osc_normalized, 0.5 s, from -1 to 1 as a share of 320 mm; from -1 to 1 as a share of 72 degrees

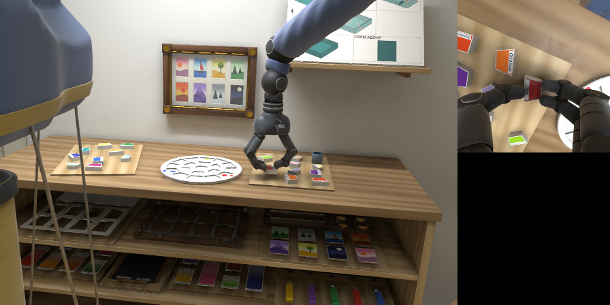R 599 -538 835, 1 0 -100, -32 95 0, 24, tips 0 -25 159, 15 21 160, -15 21 160. Base. Camera -689 -570 1263, 95 12 -29, 13 -99 3

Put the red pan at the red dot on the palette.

[-0.046, 0.310, 0.016, 0.001, 0.004, -0.494, 0.87, 0.000, 0.003, -0.001, 0.000, -0.003, -0.001, 0.000, -0.003, -0.001, 0.000, 0.000, 0.000]
